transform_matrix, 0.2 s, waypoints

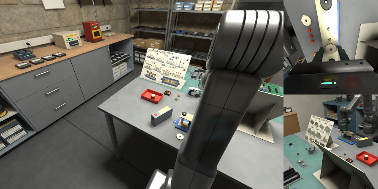R 466 -17 105, 0 0 -100, 100 0 0, 48. Base. Camera -96 47 625, 67 42 -61, 53 -85 0
matrix: -0.004 1.000 0.003 0.466 1.000 0.004 0.005 -0.017 0.005 0.003 -1.000 0.105; gripper: 0.048
base: 0.000 0.000 0.000

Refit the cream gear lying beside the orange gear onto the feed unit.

matrix: -0.008 1.000 -0.003 0.465 1.000 0.008 0.000 -0.017 0.000 -0.003 -1.000 0.105; gripper: 0.055
